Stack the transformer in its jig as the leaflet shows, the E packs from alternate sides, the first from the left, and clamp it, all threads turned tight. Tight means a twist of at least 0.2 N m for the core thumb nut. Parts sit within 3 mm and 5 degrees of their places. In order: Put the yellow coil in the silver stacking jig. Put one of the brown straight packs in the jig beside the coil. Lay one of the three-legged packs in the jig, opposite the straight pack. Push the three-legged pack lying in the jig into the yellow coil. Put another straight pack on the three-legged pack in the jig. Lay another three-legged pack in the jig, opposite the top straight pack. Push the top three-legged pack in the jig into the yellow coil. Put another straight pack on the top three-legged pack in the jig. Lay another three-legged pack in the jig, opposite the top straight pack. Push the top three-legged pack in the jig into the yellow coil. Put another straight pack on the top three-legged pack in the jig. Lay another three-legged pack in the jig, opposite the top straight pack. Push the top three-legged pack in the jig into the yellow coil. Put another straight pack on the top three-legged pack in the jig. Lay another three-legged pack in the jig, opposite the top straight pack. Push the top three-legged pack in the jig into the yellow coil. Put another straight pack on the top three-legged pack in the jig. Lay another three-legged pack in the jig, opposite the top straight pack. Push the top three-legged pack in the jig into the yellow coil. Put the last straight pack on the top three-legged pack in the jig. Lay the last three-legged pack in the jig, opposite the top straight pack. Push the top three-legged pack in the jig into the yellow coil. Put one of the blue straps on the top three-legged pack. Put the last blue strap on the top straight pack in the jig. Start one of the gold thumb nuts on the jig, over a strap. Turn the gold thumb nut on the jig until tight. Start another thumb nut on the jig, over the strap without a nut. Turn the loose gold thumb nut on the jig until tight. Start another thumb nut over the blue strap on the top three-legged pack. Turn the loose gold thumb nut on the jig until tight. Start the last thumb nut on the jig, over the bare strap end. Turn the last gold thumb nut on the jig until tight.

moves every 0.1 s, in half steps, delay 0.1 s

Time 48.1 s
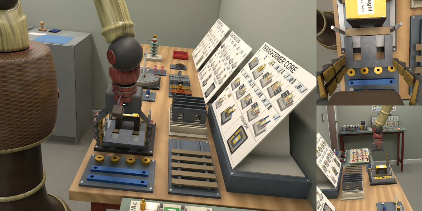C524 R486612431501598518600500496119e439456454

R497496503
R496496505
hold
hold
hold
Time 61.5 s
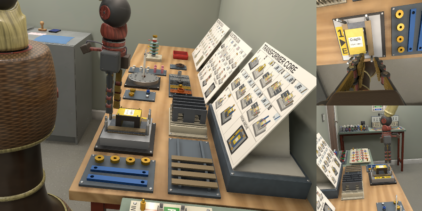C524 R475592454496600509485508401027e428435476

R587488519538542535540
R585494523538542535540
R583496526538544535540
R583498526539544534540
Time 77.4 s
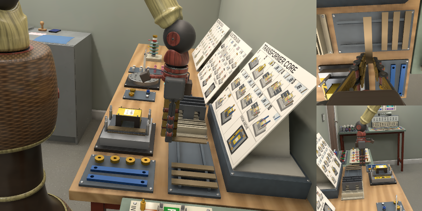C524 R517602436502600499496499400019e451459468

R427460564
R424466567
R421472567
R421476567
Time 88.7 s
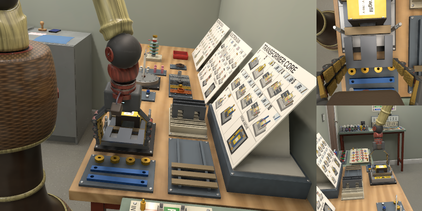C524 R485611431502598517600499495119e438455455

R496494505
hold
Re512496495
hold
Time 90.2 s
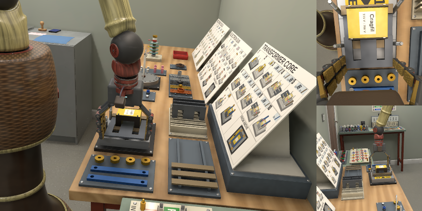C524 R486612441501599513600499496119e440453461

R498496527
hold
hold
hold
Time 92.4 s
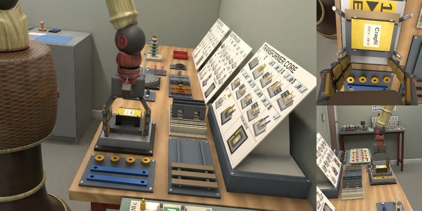C524 R486610445501600500600499508099e441449469

hold
hold
hold
R497460495
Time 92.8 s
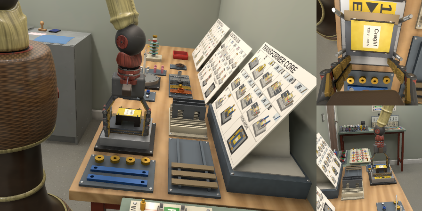C524 R487611446501600500600499507099e441449470

R498426487500504500460
R511426481498520499460
R524456478500540500460
R540488471503556500500
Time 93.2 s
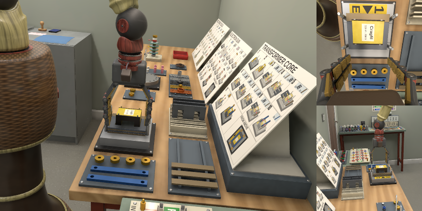C524 R488599443501600499600499498099e436443471

R550506466501564498460
R550514466501568498460
R547512469500568497460
R544512470500568497460
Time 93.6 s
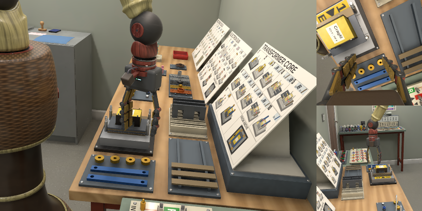C524 R498601436501600501588499453068e440448468

R544514470500570497460
R546516468500570497500
R549518468500568497500
R547518469500568497500
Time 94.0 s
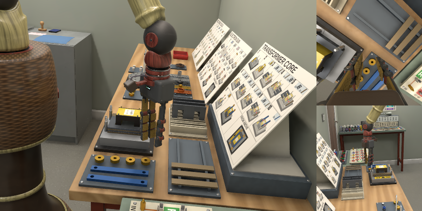C524 R508605429503600500555499416032e446455464

R544520470501570496500
R543522471501570496500
R539522473501564498500
R524512484501540498500
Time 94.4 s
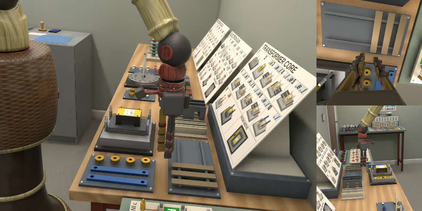C524 R518610422504600500508499400023e451464460

R508502494498516499500
hold
hold
R496508502
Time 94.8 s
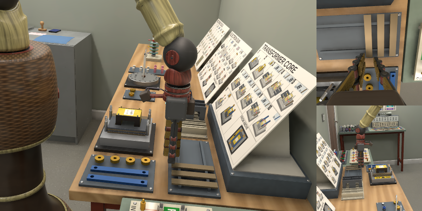C524 R520611421504600499496499400023e453468459

R497520500
R497526500
R497518500
hold
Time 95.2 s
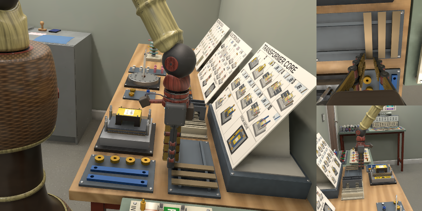C524 R520616421504600499496499400023e454470459

hold
hold
R499496502500500500477
R499498502
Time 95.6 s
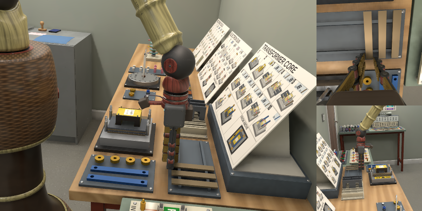C524 R520616421504600499496499400023e454471458

hold
hold
hold
hold
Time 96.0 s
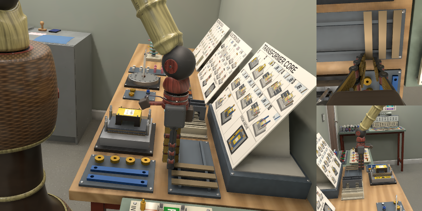C524 R520617421504600499496499400019e454471458

hold
hold
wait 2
R481472510
R459452523
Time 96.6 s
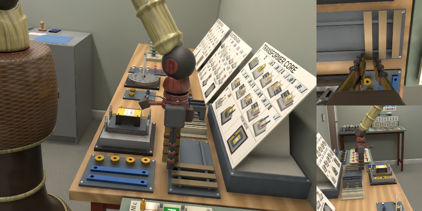C524 R520617421504600499496499400019e454471458

R434442541
R412452554
R405458558
R404462557
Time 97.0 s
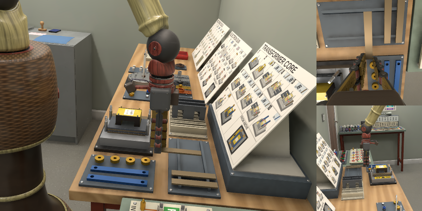C524 R508607428505600498496499400019e446457463

R406464557502500501500
R405464558
R402464559
R404466557
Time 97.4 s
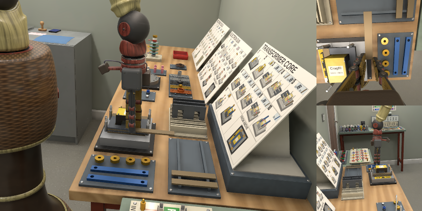C524 R489600440505600498496499400019e435444470

R416476552
R432484542
R461492524
R485494508
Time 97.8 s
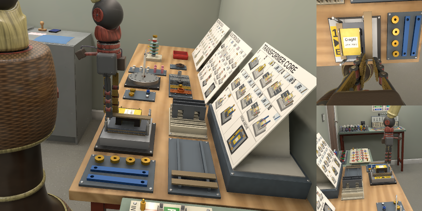C524 R472596451505600499496499400019e425435477

hold
hold
hold
hold
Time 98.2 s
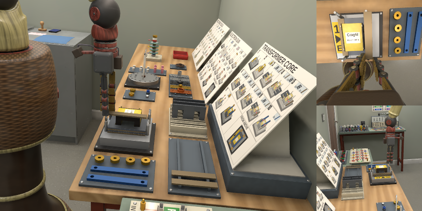C524 R470595452504600499496499400019e424434477

R497512503
R499528502501498498500
R499542502
R499542502
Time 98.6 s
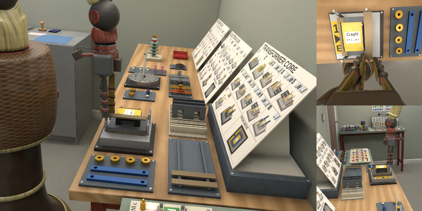C524 R470599452504600499496500400019e426436476

R496532505498500499500
R496516505498500499510
R497504503498500499507
hold
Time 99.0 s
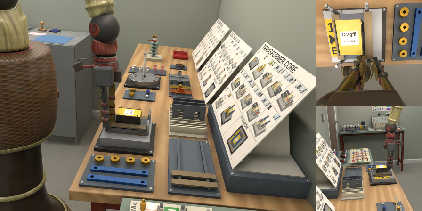C524 R470606453504600499497499400019e431441474

hold
hold
hold
hold
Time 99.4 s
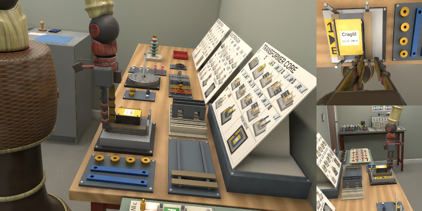C524 R470606453505600499497499400026e431441474

hold
R496454502500500500540
R502416504503504503540
R531412510517518514540
R558442521532534530540
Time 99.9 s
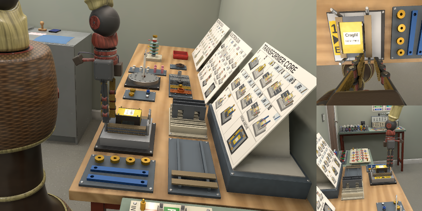C524 R471598453504600499496500400026e426436477

R588468526540544540540
R599484529541546541540
R595494534543548539540
R589496537544548538540
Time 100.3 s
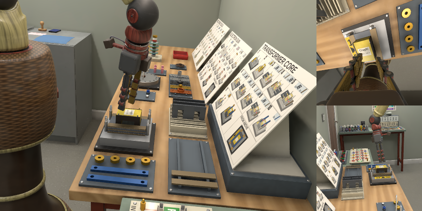C524 R487590457484595526466519408041e438444472

R588500539543548536540
R591504538541548538540
R592510540541548538540
R594514541543548536540
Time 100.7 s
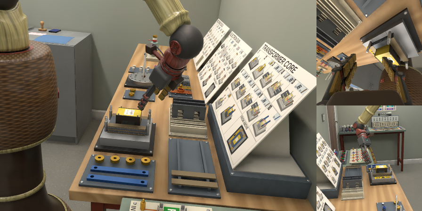C524 R506591465475577559432529433077e454468462

R590520543543548536540
R586524545543548536537
R579532549544548538500
R572538551543548536500
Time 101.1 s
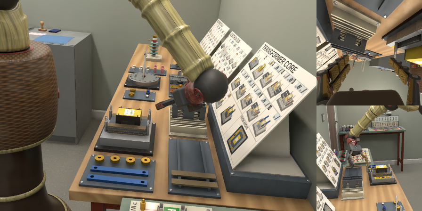C524 R526595473482549585408522467112e465497455

R555546550539544534500
R534544543532538527500
R513530527520524517500
R504508511509512505500
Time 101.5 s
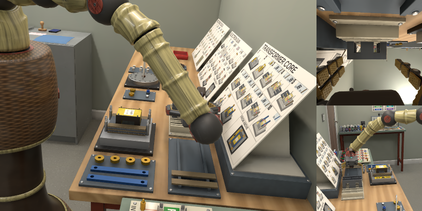C524 R538605482500522598400503499131e467521454

hold
hold
R498502514
R498504527
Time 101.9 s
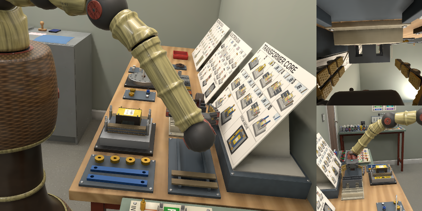C524 R539606483505518598400501505131e467523454

R498504533
R498500527
R497498516
hold
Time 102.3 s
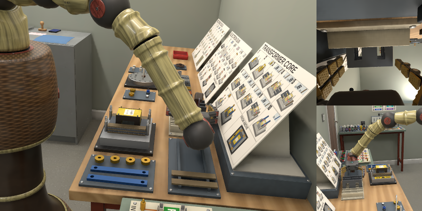C524 R540608489505518598400501505131e469522456

hold
R496496502500500500479
R496496502
hold
